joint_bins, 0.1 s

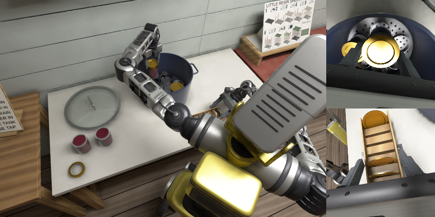R joints 68 -9 -84 45 -66 84 -96, 381 151 63, -58 41 -71, 58 82 0, 76. L joints 115 80 -116 69 -86 90 62, 397 590 183, 0 2 -100, 96 -29 -1, 73. Torso joints 353. Base. Camera -290 72 931, 49 31 -81, 55 -83 2

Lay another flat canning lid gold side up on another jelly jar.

127 127 128 127 128 128 128 144 120 128 126 128 130 118 128 152 128 128 128 128
